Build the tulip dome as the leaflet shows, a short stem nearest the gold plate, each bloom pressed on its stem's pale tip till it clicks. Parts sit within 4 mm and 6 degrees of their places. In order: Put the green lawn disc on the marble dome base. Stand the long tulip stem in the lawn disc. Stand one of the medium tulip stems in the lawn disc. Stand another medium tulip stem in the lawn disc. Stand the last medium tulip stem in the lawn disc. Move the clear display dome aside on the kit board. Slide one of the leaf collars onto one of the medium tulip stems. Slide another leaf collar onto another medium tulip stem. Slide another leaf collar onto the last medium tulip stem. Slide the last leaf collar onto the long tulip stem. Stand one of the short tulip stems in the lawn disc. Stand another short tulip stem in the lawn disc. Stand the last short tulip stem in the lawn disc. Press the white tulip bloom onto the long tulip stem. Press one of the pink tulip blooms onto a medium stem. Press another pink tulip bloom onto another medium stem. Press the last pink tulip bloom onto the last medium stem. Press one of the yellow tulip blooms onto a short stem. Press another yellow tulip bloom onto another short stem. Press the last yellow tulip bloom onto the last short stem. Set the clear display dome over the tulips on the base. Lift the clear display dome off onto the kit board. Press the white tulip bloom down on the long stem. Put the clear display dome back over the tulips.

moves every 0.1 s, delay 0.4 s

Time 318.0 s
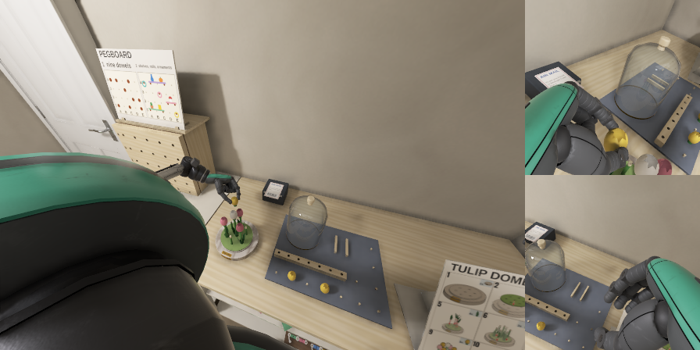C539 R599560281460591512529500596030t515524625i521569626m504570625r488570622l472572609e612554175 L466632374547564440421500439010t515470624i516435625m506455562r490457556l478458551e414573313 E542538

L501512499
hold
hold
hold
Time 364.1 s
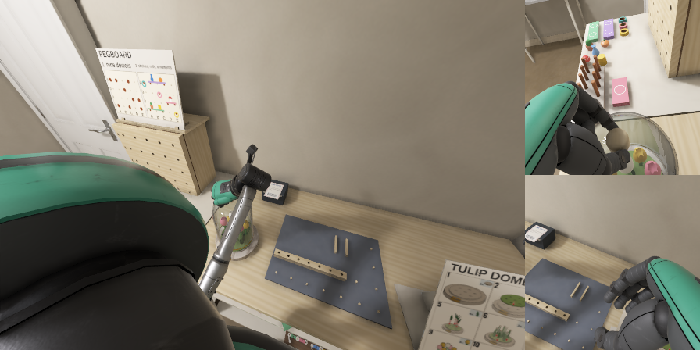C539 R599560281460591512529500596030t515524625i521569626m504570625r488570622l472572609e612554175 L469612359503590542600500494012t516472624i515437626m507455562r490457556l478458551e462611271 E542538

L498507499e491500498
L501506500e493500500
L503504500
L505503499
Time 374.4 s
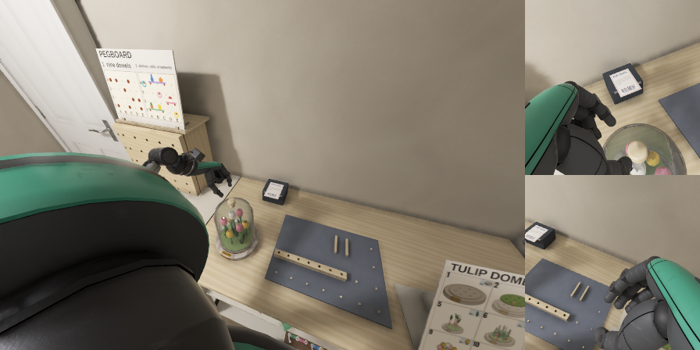C539 R599560281460591512529500596030t515524625i521569626m504570625r488570622l472572609e612554175 L465606362538591483461500408025t515481624i515425625m507456574r490460566l478461560e405587275 E542538

L500500500500503500500
hold
L500499500
hold
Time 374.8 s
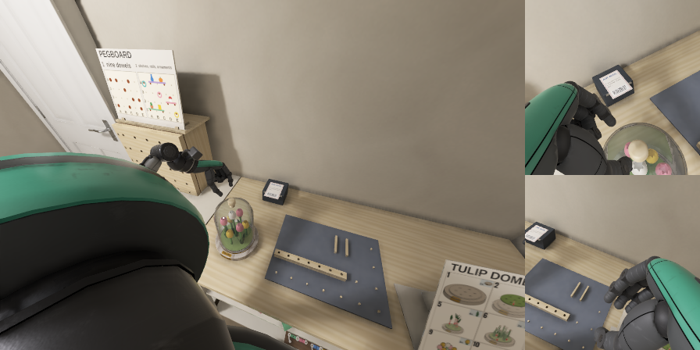C539 R599560281460591512529500596030t515524625i521569626m504570625r488570622l472572609e612554175 L465606363536591479450500414025t515481624i515425625m507456574r490460566l478461560e405586279 E542538

hold
L503508498
L506517495
L508524492500501500500
L508525492
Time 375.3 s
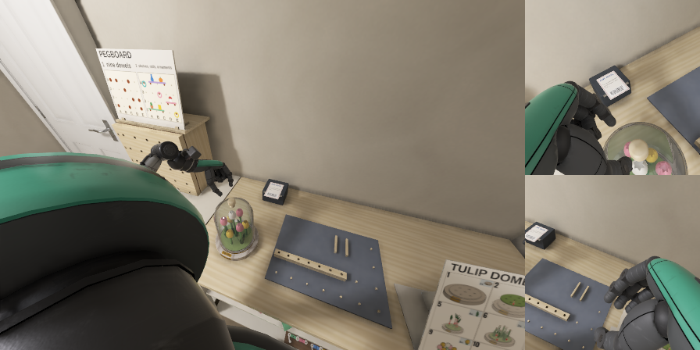C539 R599560281460591512529500596030t515524625i521569626m504570625r488570622l472572609e612554175 L465606363536591478448500415025t515481624i515425625m507456574r490460566l478461560e405586279 E542538

L507522493
L506517495
L504510497
hold
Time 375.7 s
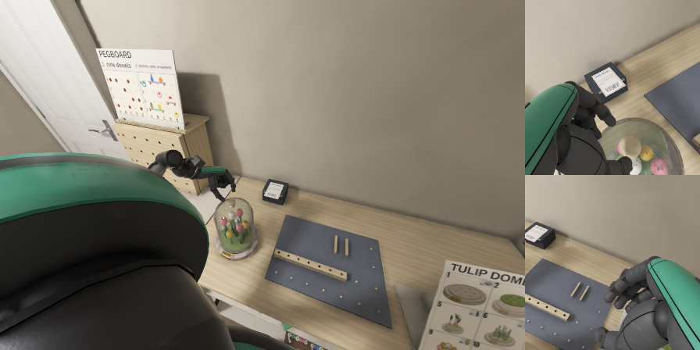C539 R599560281460591512529500596030t515524625i521569626m504570625r488570622l472572609e611554175 L468614361535591478447500415025t515481624i515425625m507456574r490460566l478461560e406588276 E542538

hold
Lt500497500i500502500
Lt500495500i500504500
Lt500495500i500505500
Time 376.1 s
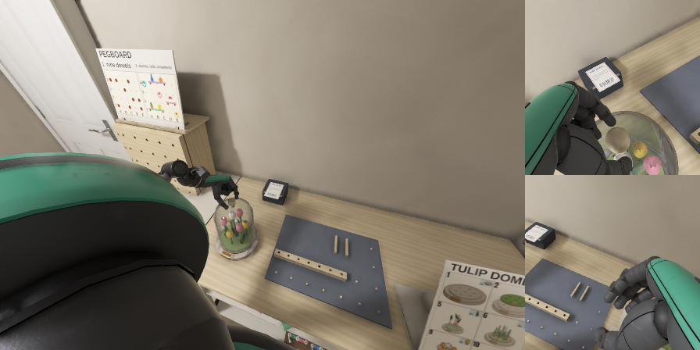C539 R599560281460591512529500596030t515524625i521569626m504570625r488570622l472572609e612554175 L470618359536591478447500415025t515481624i515425625m507456574r490460566l478461560e407589274 E542538

Lt500495500i500504500
Lt500496500i500504500
Lt500496500i500504500
Lt500496500i500504500
Lt500501500i500505500
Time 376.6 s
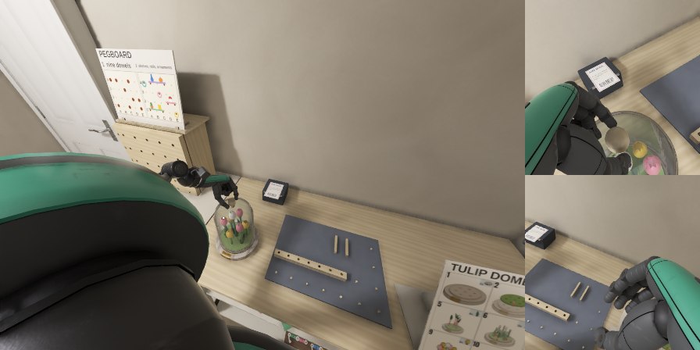C539 R599560281460591512529500596030t515524625i521569626m504570625r488570622l472572609e612554175 L470618359536591478447500415018t515476624i515430625m507456574r490460566l478461560e407589274 E542538

Lt500501500i500502500
Lt501488497i501510497m500500499r500500499l501499499
Lt502476492i503521492m500500497r500500497l501500497
Lt503468488i505529488
